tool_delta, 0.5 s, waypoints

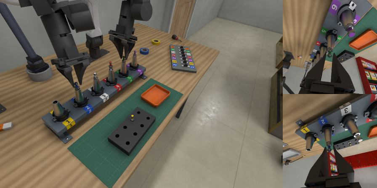R -186 326 376, 28 90 -33, 75 0 66, 20. L -45 325 570, -15 90 -40, 94 0 -34, 21. Camera 472, 6 69 72, 100 -9 0

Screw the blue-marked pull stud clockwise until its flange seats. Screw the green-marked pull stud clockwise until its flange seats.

R500498499450501396499 L498499500450500395500
